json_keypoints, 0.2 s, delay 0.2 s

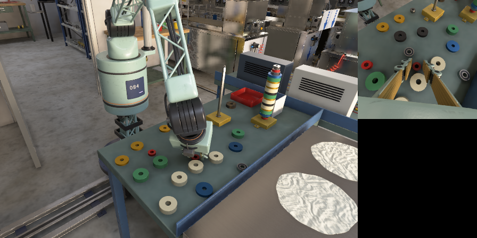R 783 -148 30, -32 48 -82, 83 55 0, 41. Camera 1252 -669 609, -63 58 -52, 67 74 2
{"arm": {"points": [820.7, -205.5, 128.1, 757.5, -165.2, 29.6, 808.3, -131.5, 29.6]}}

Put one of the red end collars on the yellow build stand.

{"arm": {"points": [820.9, -205.8, 127.8, 765.2, -160.1, 29.5, 800.5, -136.7, 29.5]}}
